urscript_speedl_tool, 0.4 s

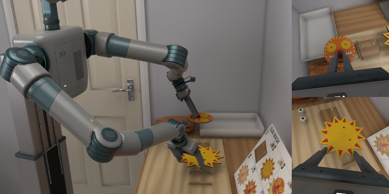R 163 782 1294, 31 86 40, 79 0 -61, 111. L 246 719 1710, 44 89 -10, -22 0 -98, 19. Base. Camera 861, -2 33 94, 100 5 0

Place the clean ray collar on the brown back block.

speedl(in_tool([0.182, -0.120, 0.105, 0.00, 0.00, 0.00]), a=5) # right
rq_move(56) # right
speedl(in_tool([0.000, 0.000, 0.000, 0.00, 0.00, 0.00]), a=5) # left
rq_move(231) # left
set_base([0.000, 0.000, 0.000])
